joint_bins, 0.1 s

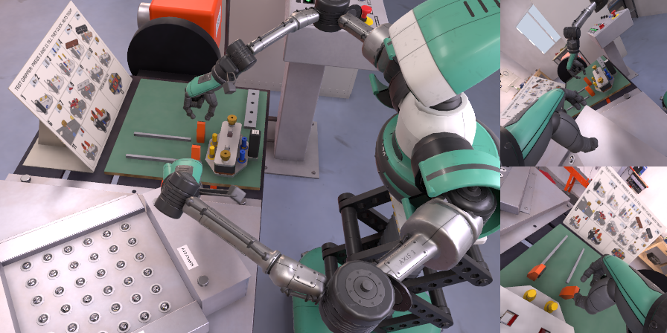R joints 105 60 -98 108 61 -64 59, 579 -224 105, -1 1 -100, 100 -5 -1, 14, tips 16 26 124, 16 66 124, 6 44 73, -10 40 65, -21 39 59. L joints 99 47 -83 81 130 -68 -60, 561 117 178, 1 -21 -98, -4 98 -21, 67, tips 15 -6 125, 24 -88 126, 6 -88 125, -10 -40 66, -21 -39 59. Torso joints 200. Base. Camera 480 752 951, -4 -68 -73, -100 -2 7

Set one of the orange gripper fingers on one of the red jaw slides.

128 128 128 128 128 128 128 55 128 128 128 128 128 128 128 128 128 128 128 128 128 128 128 128 128 128 128 128 128 128 180 128 128 128 128 128 128 128 128 128 128 128 128 128 128 128 128 128 128 128
